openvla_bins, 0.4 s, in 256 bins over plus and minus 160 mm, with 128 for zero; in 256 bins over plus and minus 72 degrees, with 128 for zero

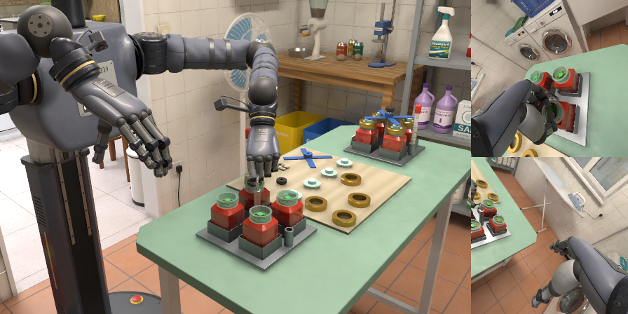R -164 5 681, 1 92 39, 96 9 -26, 96, tips 15 -12 123, 21 106 124, 4 106 125, -13 107 122, -28 104 102. L 46 64 1025, 1 92 39, 6 -39 92, 3, tips 17 -34 106, 19 -58 108, 7 -45 63, -10 -43 55, -22 -42 51. Base. Camera 557, -1 -92 -39

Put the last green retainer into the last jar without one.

128 128 128 128 128 128 255 128 128 128 128 128 128 128 128 128 128 128 128 128 128 128 127 128 128 128 128 128 15 127 135 131 127 122 130 128 128 128 128 128 128 128 128 128 128 128 128
